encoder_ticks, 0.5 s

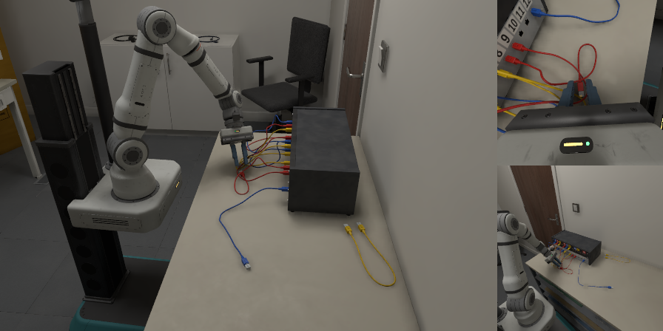R joints -38 16 130 -47 56 140, 417 110 52, 25 -58 -78, -92 -40 0, 22. Torso joints 370. Base. Camera 629 -1067 745, -13 85 -51, 99 15 -1
1610,2233,3530,1510,2684,3640,22,370,0,0,2048

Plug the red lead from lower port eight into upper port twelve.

1618,2275,3543,1474,2644,3687,22,370,0,0,2048
